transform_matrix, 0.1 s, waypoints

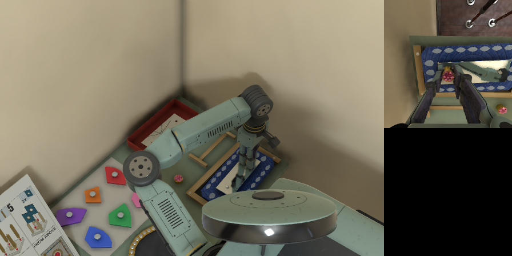R 427 -440 52, 0 0 -100, 6 100 0, 25. Base. Camera -103 618 1559, 37 -53 -76, -81 -58 1
matrix: -0.998 0.059 -0.002 0.427 0.059 0.998 -0.001 -0.440 0.002 -0.001 -1.000 0.052; gripper: 0.025
base: 0.000 0.000 0.000

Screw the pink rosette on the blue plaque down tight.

matrix: -0.877 0.481 -0.002 0.427 0.481 0.877 0.000 -0.440 0.001 -0.001 -1.000 0.053; gripper: 0.014
